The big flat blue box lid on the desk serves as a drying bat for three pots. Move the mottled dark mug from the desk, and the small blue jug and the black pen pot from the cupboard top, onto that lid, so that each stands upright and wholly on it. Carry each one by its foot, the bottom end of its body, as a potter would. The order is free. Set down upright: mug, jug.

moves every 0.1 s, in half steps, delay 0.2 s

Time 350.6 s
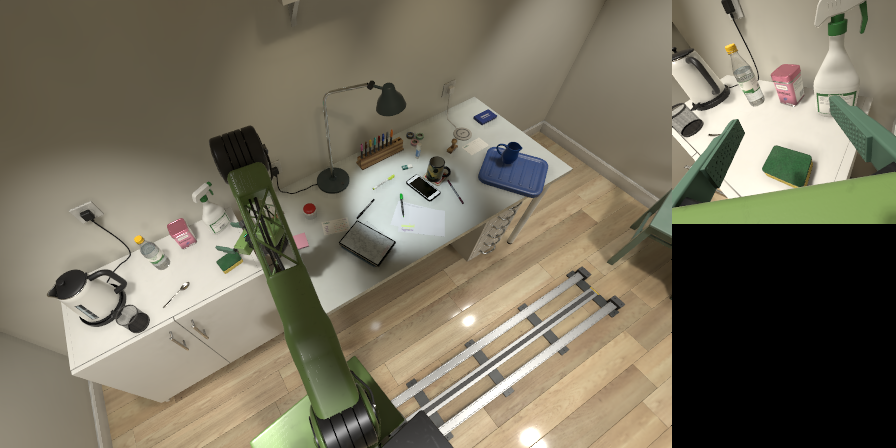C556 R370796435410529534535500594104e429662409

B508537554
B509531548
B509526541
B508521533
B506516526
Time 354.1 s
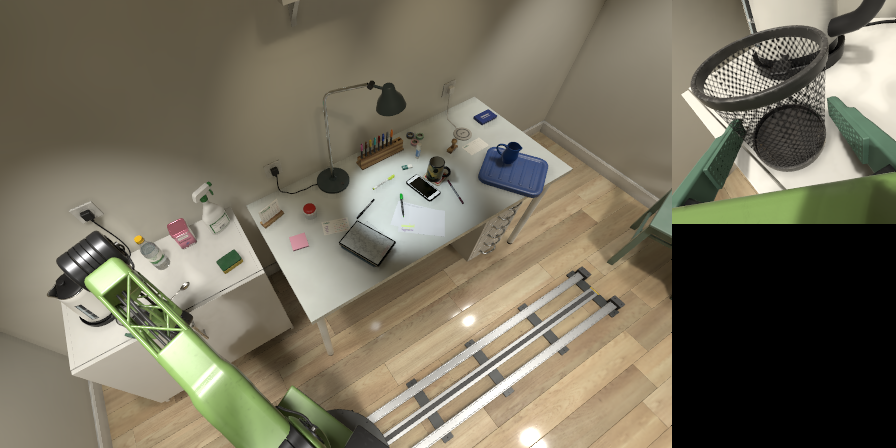C556 R276838365409538519520500598099e330698356

hold
R500500500500500500460
R500500500500500500460
R500500500500500500460
R500500500500500500490
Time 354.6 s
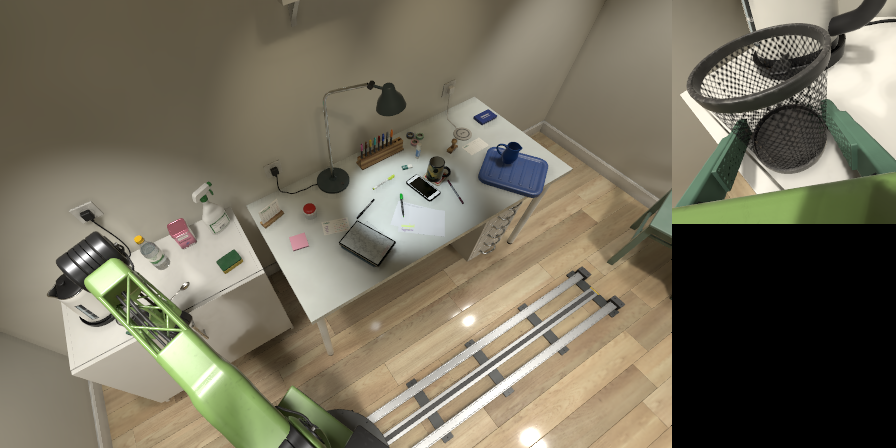C556 R276838365409538519520500598083e330698356

R500500500500500500490
R500496500500500500490
R503478500
R504454501500498500500
R513426501500494500500
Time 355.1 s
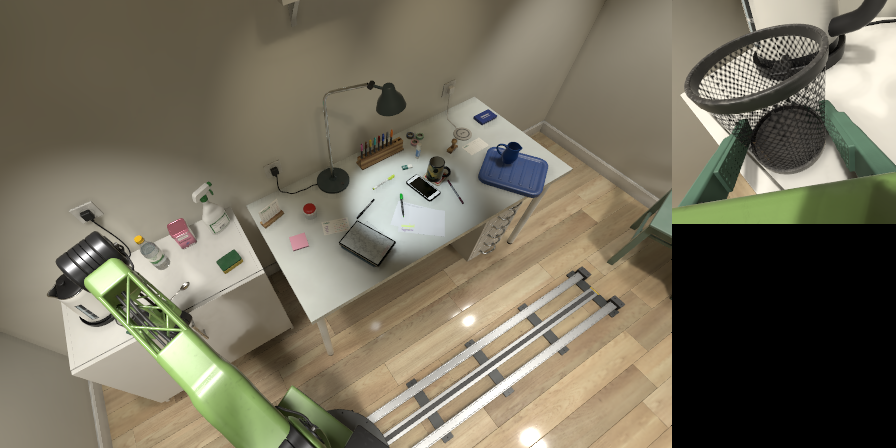C556 R276838365409538519520500598079e330698356

R523408504500488500500
R532404506500482500500
R536412510500478500500
R532434509500480500500
R526456507500484500500
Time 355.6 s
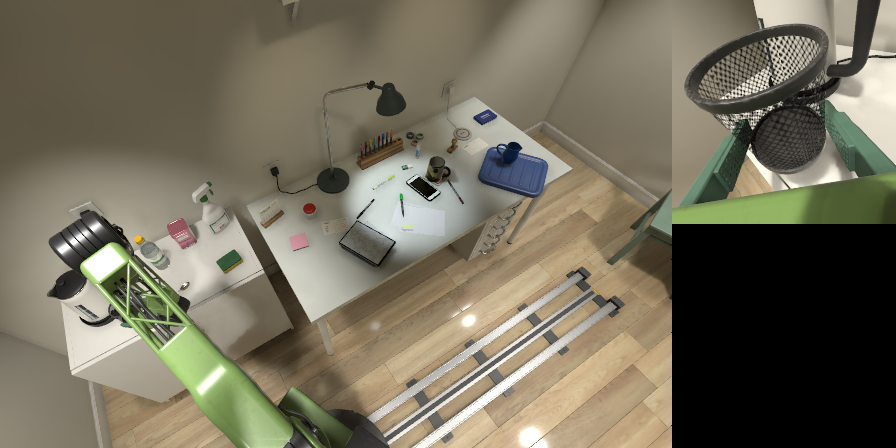C556 R281818366408538512513500599079e340678358

R513478503499490502500
hold
hold
hold
hold
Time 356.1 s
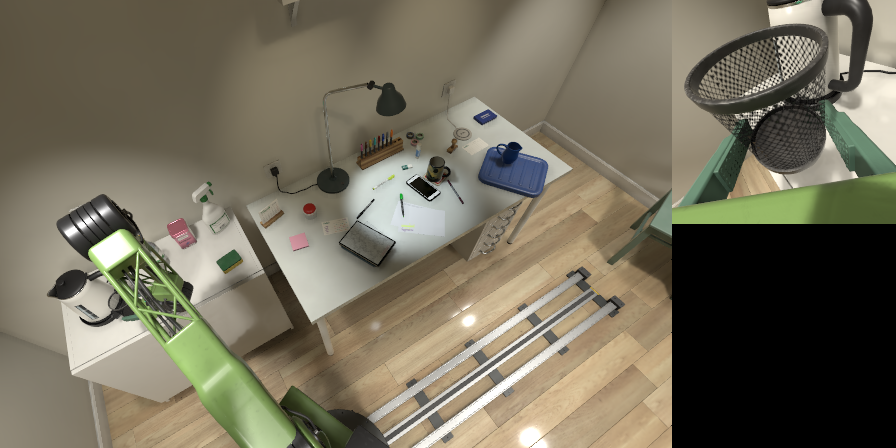C556 R286808368407538500500500600079e350668362

B499498497
B497494492
B495490485
B493486479
B492481474
